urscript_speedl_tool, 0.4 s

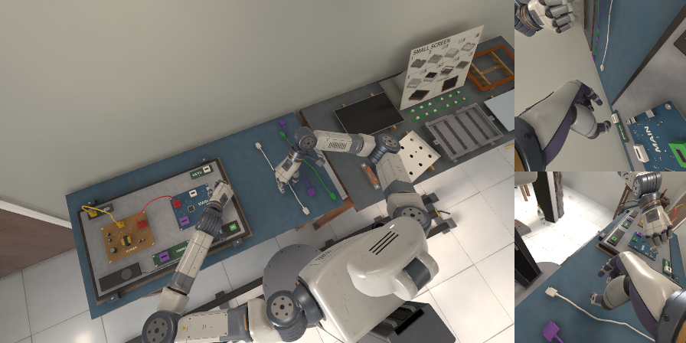R 174 1048 340, 20 94 -28, -81 0 -59, 22, tips 15 21 124, 15 73 125, 6 43 74, -10 40 66, -22 40 60. L -117 1053 336, -45 66 61, -81 -1 -59, 23, tips 15 -21 124, 15 -73 126, 6 -44 74, -10 -40 66, -22 -39 59. Base. Camera 1166, 4 93 36, 100 -4 0

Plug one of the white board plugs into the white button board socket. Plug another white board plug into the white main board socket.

speedl(in_tool([0.000, 0.000, 0.000, 0.00, 0.00, 0.00]), a=5) # right
rq_move(194) # right
set_thumb([0.000, 0.000, 0.000]) # right
set_index([0.000, 0.000, 0.000]) # right
set_middle([0.000, 0.000, 0.000]) # right
set_ring([0.000, 0.000, 0.000]) # right
set_little([0.000, 0.000, 0.000]) # right
speedl(in_tool([0.000, 0.000, 0.000, 0.00, 0.00, 0.00]), a=5) # left
rq_move(195) # left
set_thumb([0.000, 0.000, 0.000]) # left
set_index([0.000, 0.000, 0.000]) # left
set_middle([0.000, 0.000, 0.000]) # left
set_ring([0.000, 0.000, 0.000]) # left
set_little([0.000, 0.000, 0.000]) # left
set_base([-0.005, -0.050, -0.116])
